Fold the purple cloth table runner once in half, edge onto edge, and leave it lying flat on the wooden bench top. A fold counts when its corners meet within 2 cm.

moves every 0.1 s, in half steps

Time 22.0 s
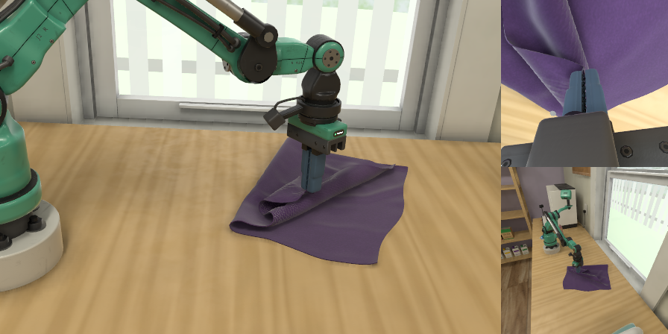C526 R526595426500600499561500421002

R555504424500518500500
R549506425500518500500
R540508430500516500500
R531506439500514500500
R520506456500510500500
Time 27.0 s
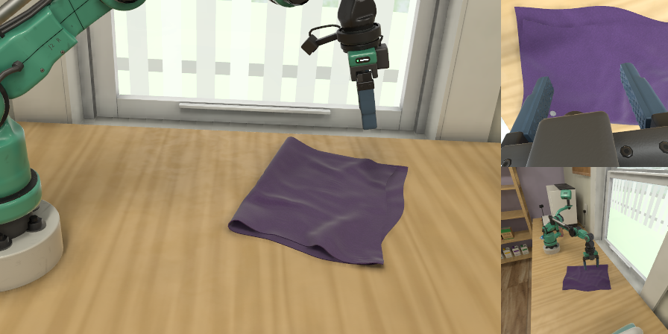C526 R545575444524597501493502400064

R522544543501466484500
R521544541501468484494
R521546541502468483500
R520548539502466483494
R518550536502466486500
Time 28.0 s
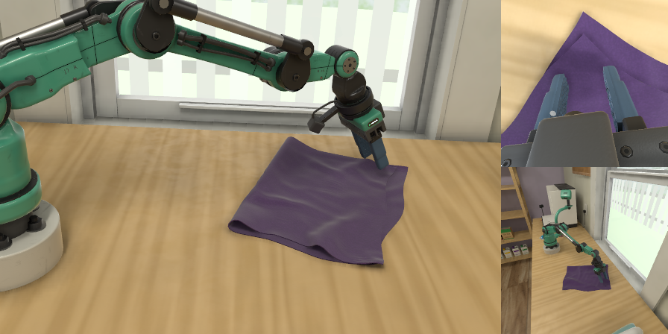C526 R554600461542589518540500408034

R501522502
R500514500
hold
hold
hold
R502500499
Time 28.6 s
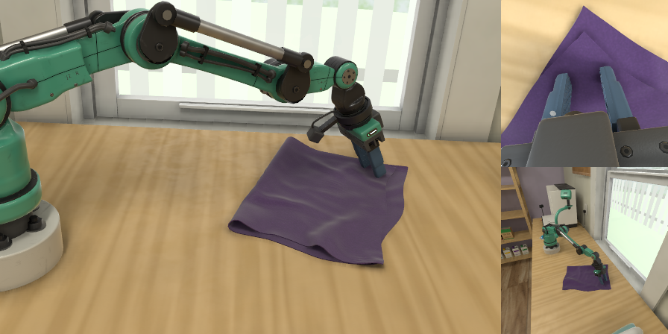C526 R554603461541589518540500408028

R504502498
R506502499
R506500499
R506500499
R506500499
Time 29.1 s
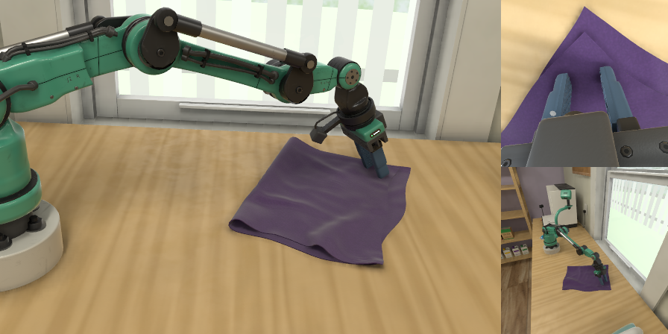C526 R555603461541589518540500408028

R504500500
hold
hold
R500498500
R502494499
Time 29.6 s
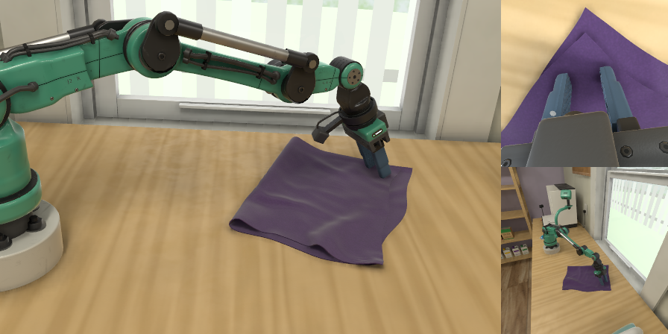C526 R556603461541589518540500408028

R504494500
R506498499
R508500498
R510500497
hold
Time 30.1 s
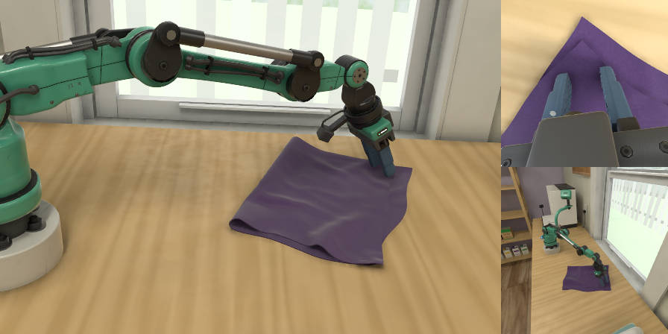C526 R558602461541589518540500408028

hold
hold
R494500501
R488500502
R488500502
R492500502
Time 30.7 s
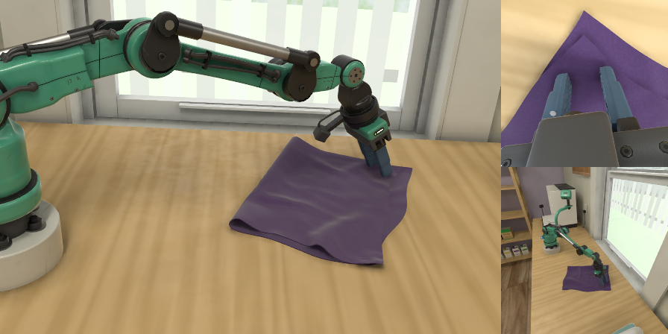C526 R556603461541589518540500408028

R495502503
R498504501
R502502499
R505500497
R510500497
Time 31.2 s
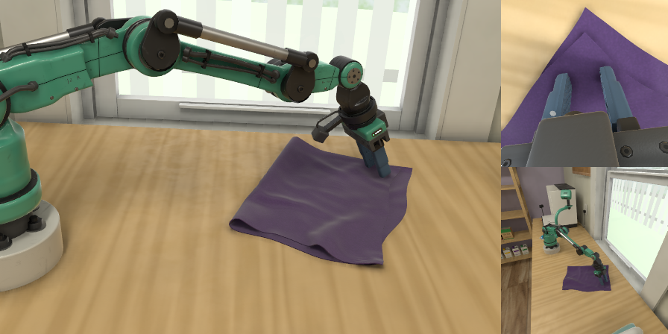C526 R556603461541589518540500408028

R511500499
R506500499
hold
hold
hold
R502494499501492497494
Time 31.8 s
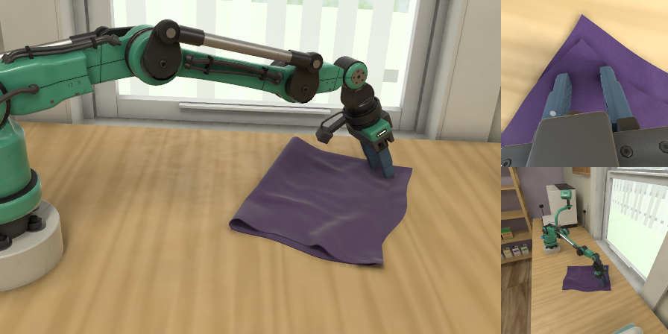C526 R557603461541589518540500408028

R503488496501484497500
R503486492503476496500
R503488489503470496500
R502492487503466494500
R503496485503466494500
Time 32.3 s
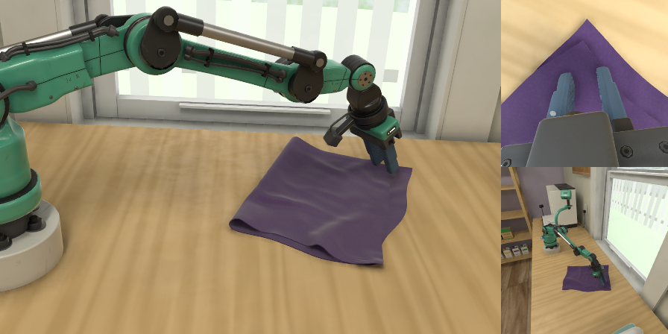C526 R558600459539587529560500420022

R503502485502466495500
R503508485502466495500
R502512490503474496500
R502514495503482496500
R499512498
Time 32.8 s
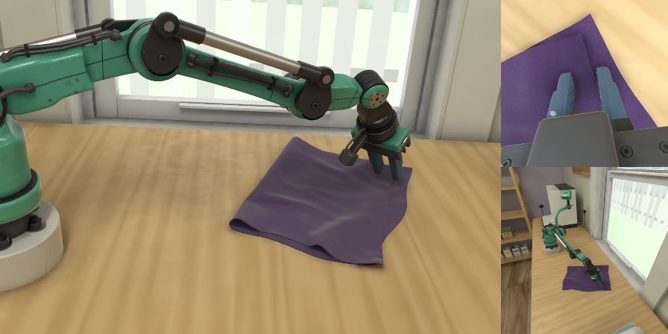C526 R559602456534585541578499437022

R499512498
hold
hold
R500504500498500501500
R500504500498500501494
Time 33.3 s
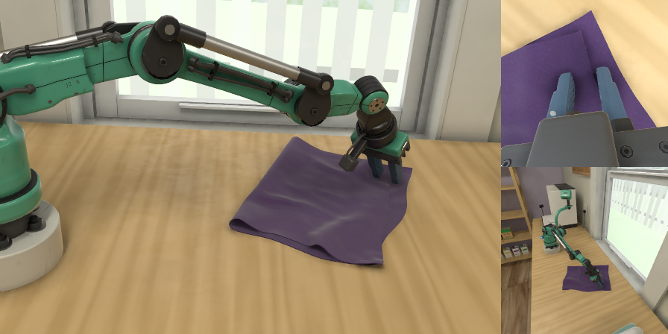C526 R559603455534585541578498438022

R499502503
hold
R496502505
R493502504500500500494
R492502506
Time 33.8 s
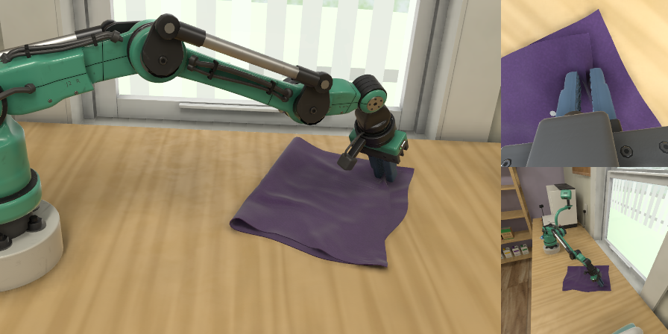C526 R558603456534585541578498438010

R494502505500500500497
R494502505
R496502505500500500497
R496502505
hold
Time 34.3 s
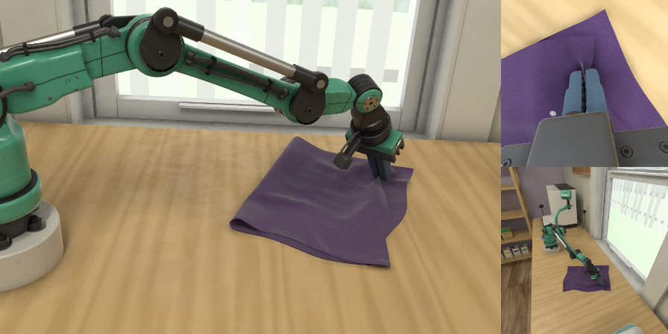C526 R557603457534585541578498438002

hold
hold
R502498499498500501504
R504494498
R506492499500500500500
R509494500
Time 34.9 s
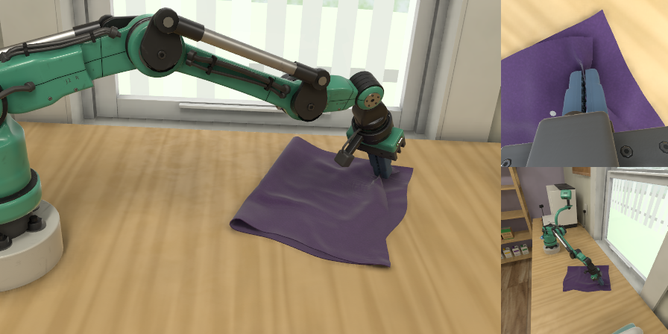C526 R557602457534585541579498438002

R511498499
R510500497
hold
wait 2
R500500500500500500530
hold
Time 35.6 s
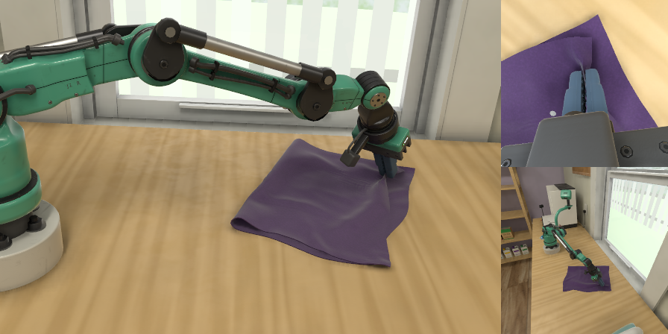C526 R559602457534585541579498438002

hold
hold
hold
hold
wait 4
R504504500
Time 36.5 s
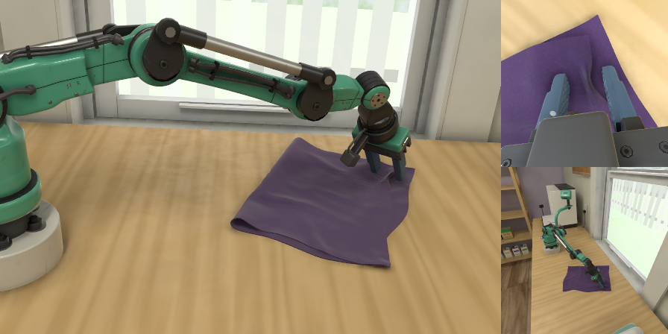C526 R559602457534585541579498438032

R506506499500500500494
hold
R501502497
hold
R500500500
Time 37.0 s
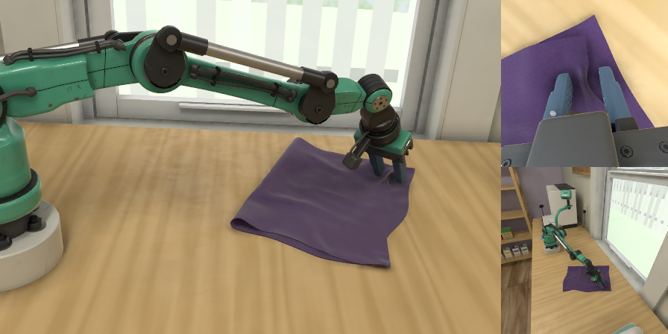C526 R560603456534585541579498438026

R500500500500500500494
hold
R500500500500500500494
hold
R500500500500500500495
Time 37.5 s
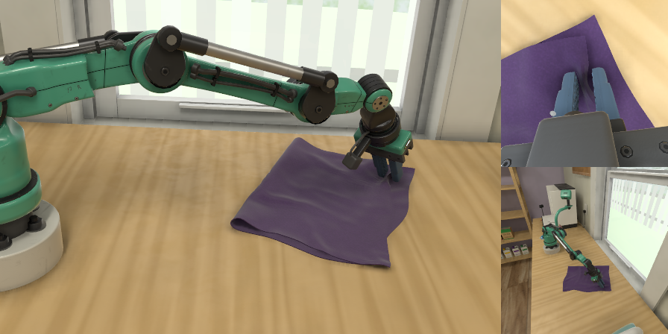C526 R560603456534585541579498438014

hold
R500500500500500500497
hold
R500500500500500500497
hold
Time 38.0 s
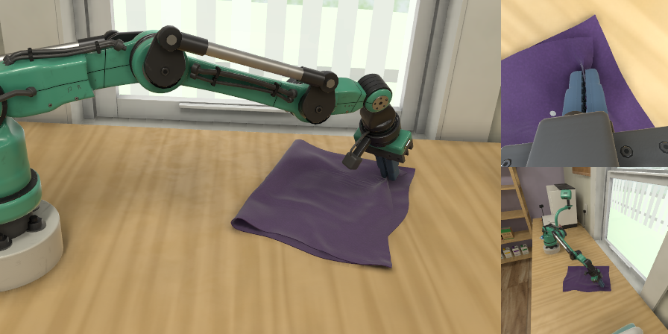C526 R560603456534585541579498438002

hold
R500500500500500500504
hold
R500498500
R501492502
R502486504
R502484504
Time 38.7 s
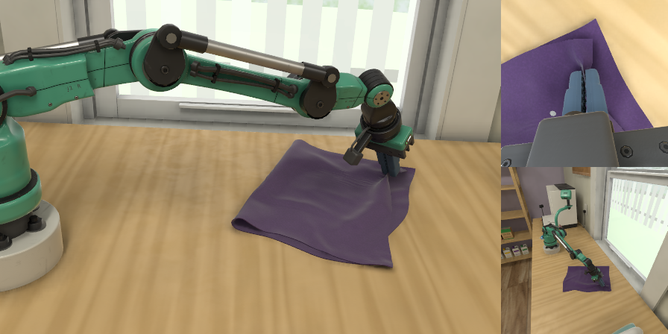C526 R560601457534585541579498438002

R504484503
R504488503
R501496502
hold
hold
R500500500500500500538
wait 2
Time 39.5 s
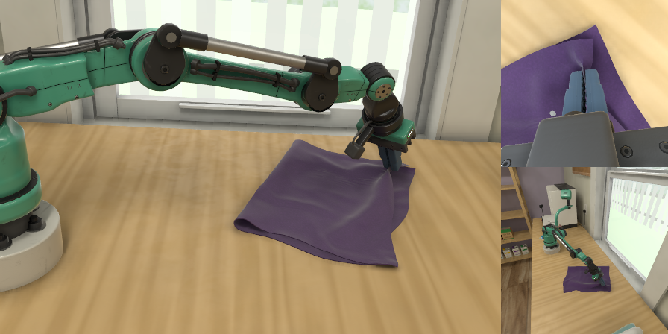C526 R560599457534585541579498438002

hold
hold
hold
hold
hold
R495484496501502502500
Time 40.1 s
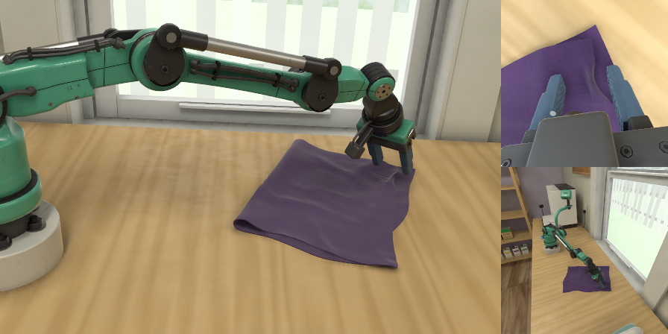C526 R560599457534585541579498438040

R494470492499506503513
R492466488498514505500
R492468488497524508527
R489466488497532511500
R488464486496534513536
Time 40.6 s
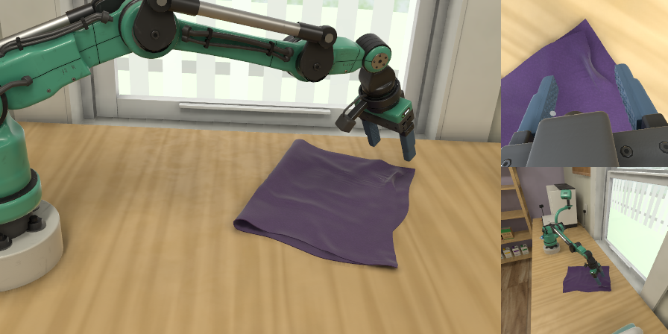C526 R558590454535588532565502424065

R487464484496536513500
R485464481496536513500
R485464481498538513500
R485466481498536513500
R483468480496536513500
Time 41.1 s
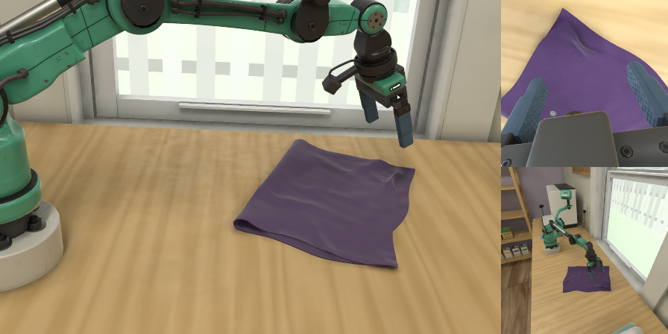C526 R554581449532593519537506407076

R482468478496536513500
R481468476496536513500
R481470476496536513500
R481472476496538513500
R480472474496536513500
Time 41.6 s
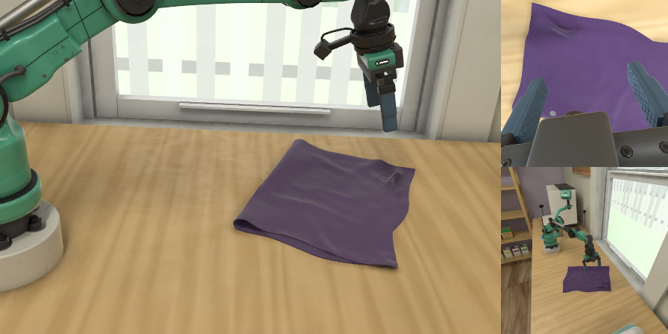C526 R549573443524597506504505400076

R479474473496536513500
R479476473497536511500
R481482476497532511500
R483486480498526510500
R487490484497518508500
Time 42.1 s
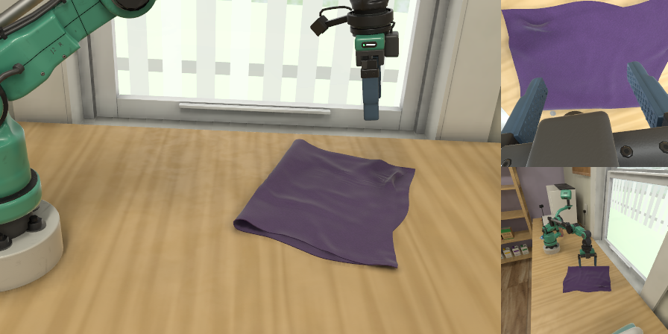C526 R544568437515599497476501403076

R492494488497512504500
R496498493499506503500
hold
R500500500500500500500
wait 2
R501506488501492502494
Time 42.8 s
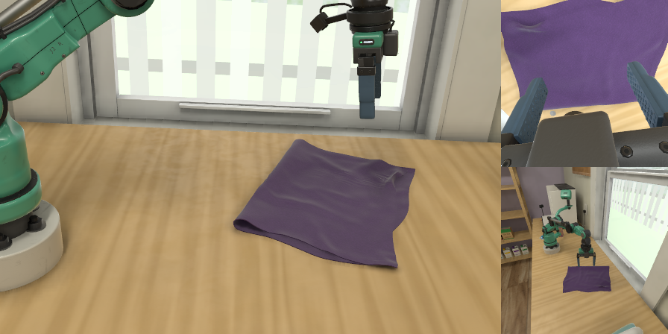C526 R543567435513599496472500404076

R502514474499482503500
R504522460498472505500
R506528452498464505500
R506532447499462507500
R506532447499462507494
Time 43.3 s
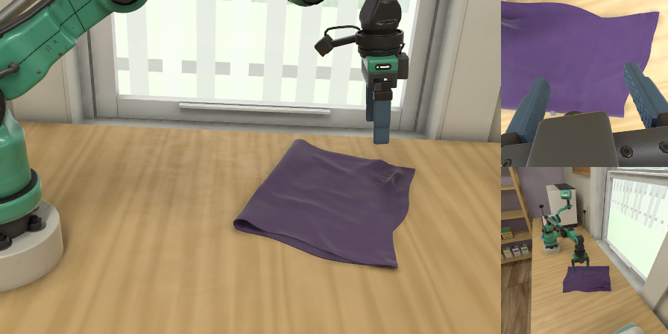C526 R544573425510599498497499400070

R505536445498462505500
R506536450498462505494
R506536450498462505500
R506538452499462507494
R505542453499462507500
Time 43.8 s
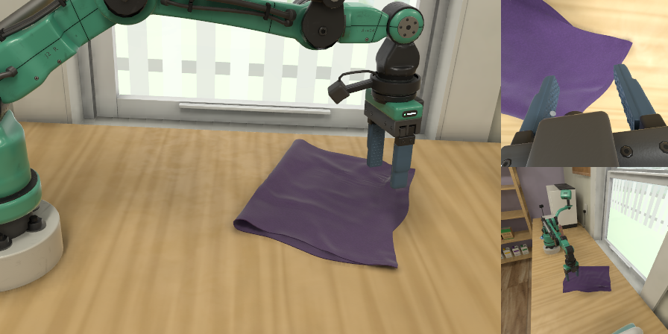C526 R546582412505600500531499405052

R504542455498462505494
R504538464498466505500
R503534471498472505494
R503526480499480503500
R502516487501486502494
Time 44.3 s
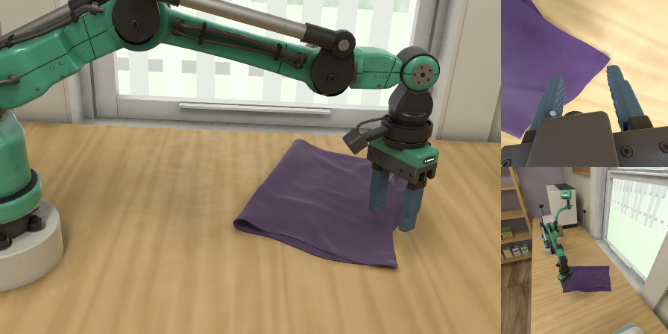C526 R547592403500600500556500417040

R501508493
R499504498500498500494
hold
R500500500500500500496
R499502498
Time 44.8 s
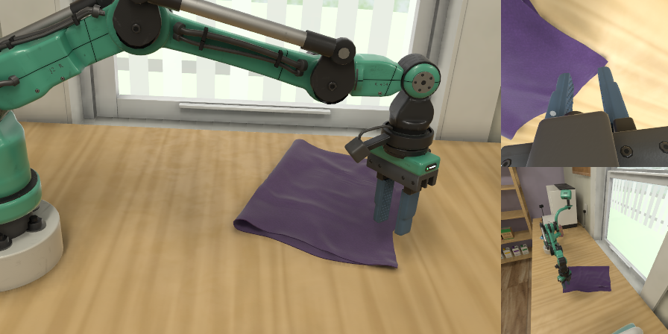C526 R547593402500600500559500419024

R500520496504500503500
R498538492508500507500
R498546492509500509500
R497544495508500507500
R499532498
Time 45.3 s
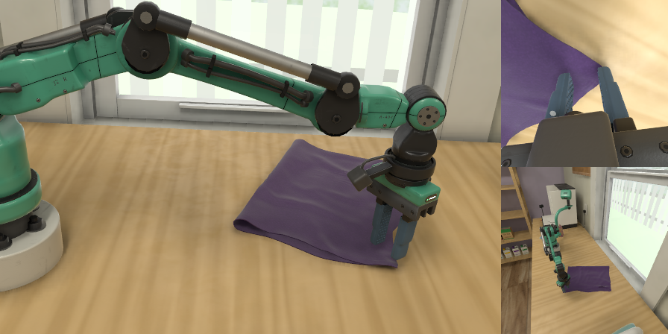C526 R546602401495600506559508419024

R500520500
hold
R498502501
R494504501
R490502503
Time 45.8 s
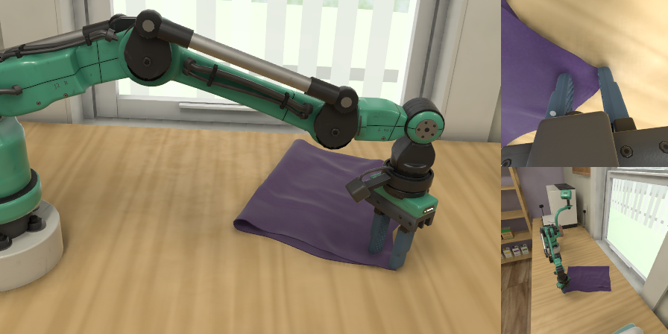C526 R546604401495600507558508419024

R488502504
R488502504
R491502505
R493502504
R495502503
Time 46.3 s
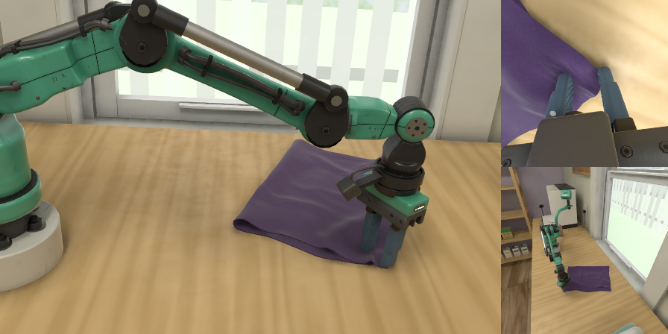C526 R543604401495600506559508419024

hold
hold
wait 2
R500498500
R502494499
R502484499
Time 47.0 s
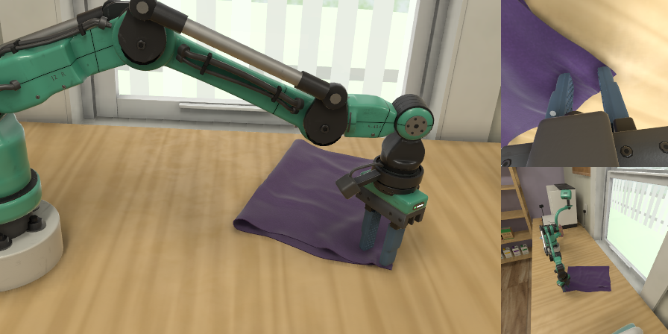C526 R543603402495600507558508419024

R500476500502500499506
R504468503
R507462505500500500508
R508464507
R507472505
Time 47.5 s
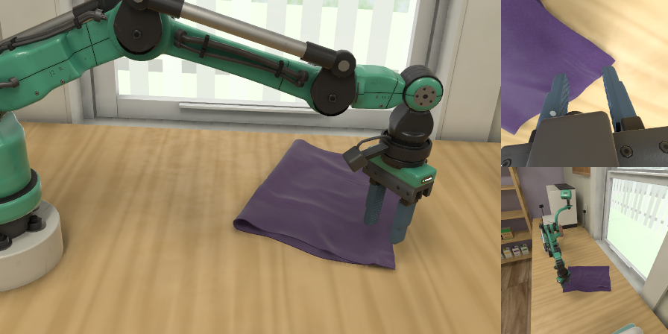C526 R545595403495600507558509419032

R504486503
hold
hold
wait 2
R499506494500490500494
R497512490500480500500
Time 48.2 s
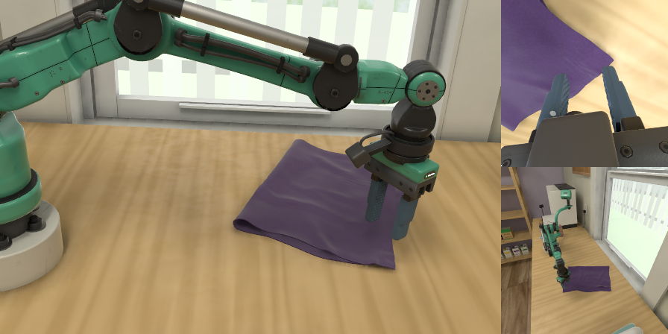C526 R545594402495600507562509422032

R496518488499470498500
R496522488499466498497
R497526490497464499500
R496526493498466501500
R498524496500472500500
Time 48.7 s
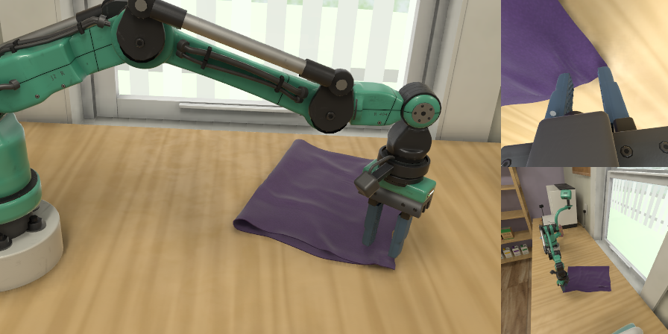C526 R544601400494600504582507444024

R498522496500480500500
R499520498499488498500
R500516500
R500508500500500500500
R498504501
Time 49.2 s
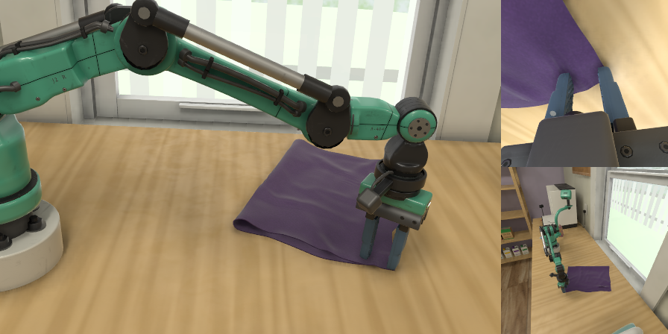C526 R544604399494600503586507450024

R495502503
R491502505
R488502504
R490502503500500500508
R493502504
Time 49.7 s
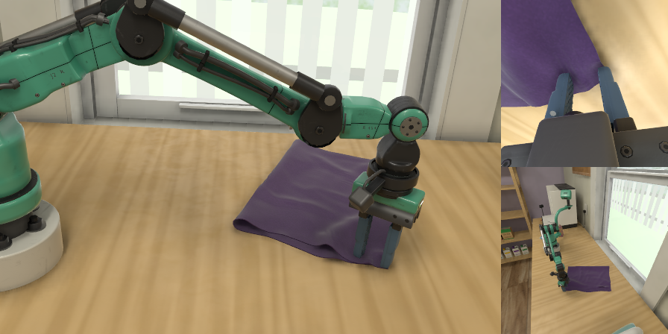C526 R542604400495600503586506450024

R493502504501500502517
R493502504
R491502505501500502523
R491502505
R491502505500502500508
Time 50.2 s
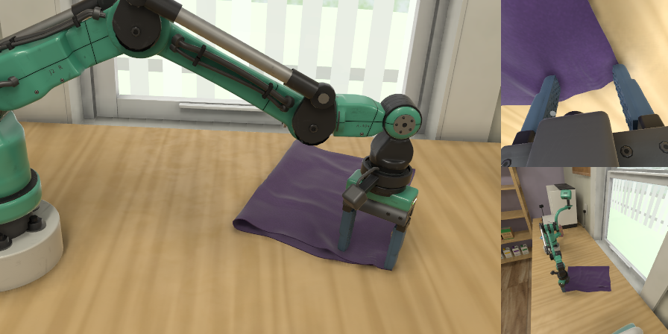C526 R540604401494600503586507450057

R490502507
R490502507501500502509
R490502507
R489502506501500502508
R489502506
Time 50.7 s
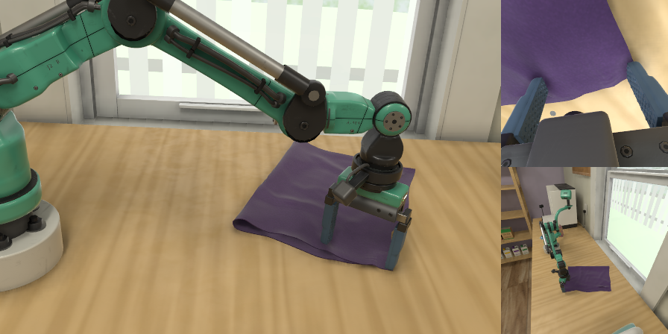C526 R537604403494600503586507450076

R491502505
R492502506
hold
R496502502
hold
R498502501
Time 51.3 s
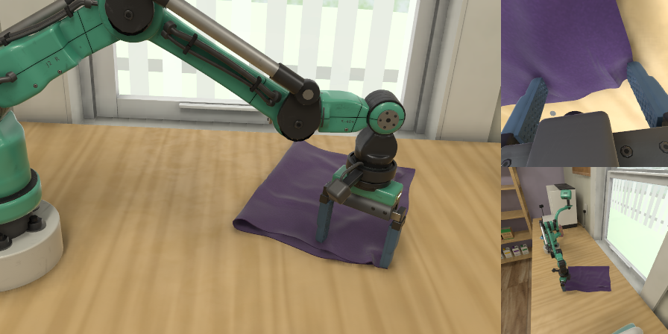C526 R536604403494600503586507450076

hold
R498500501
R496488502
R493474504500500500500
R479458511499496498500
R460450518499492498500
R435458531498488496500
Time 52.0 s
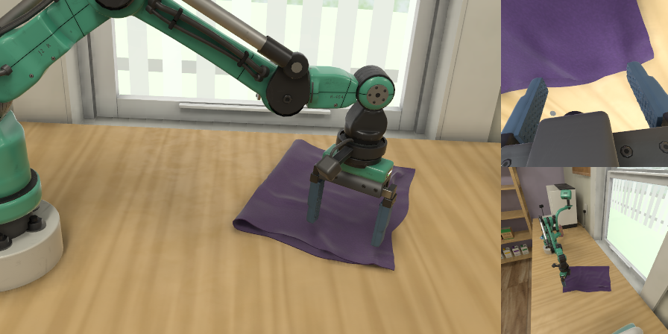C526 R531596406495600503588506452075

R414468542497484495500
R403480548497482495500
R401490549498484496500
R414500542498486496500
R430506534498490496500
